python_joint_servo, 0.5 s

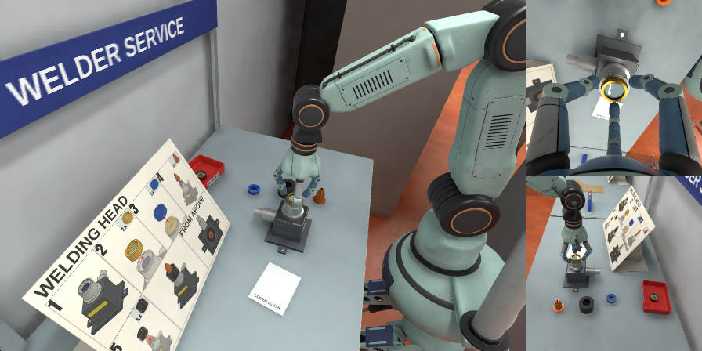R joints -10 -3 118 -2 54 -151, 346 62 139, 0 0 -100, -96 29 0, 49, tips 0 -33 146, 29 17 146, -28 16 147. Torso joints 198. Base. Camera 281 631 667, 20 -75 -64, -95 -30 6
arm.servo_j([-0.182, -0.058, 2.066, -0.043, 0.951, -2.644])
arm.gripper.move(0.049)
arm.move_thumb(0.000, -0.033, 0.146)
arm.move_index(0.029, 0.017, 0.146)
arm.move_middle(-0.028, 0.016, 0.147)
torso.move(0.198)
base.move(0.000, 0.000, 0.000)

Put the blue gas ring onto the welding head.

arm.servo_j([-0.065, 0.001, 1.855, -0.022, 1.097, -2.702])
arm.gripper.move(0.051)
arm.move_thumb(0.000, -0.034, 0.146)
arm.move_index(0.030, 0.017, 0.146)
arm.move_middle(-0.029, 0.017, 0.147)
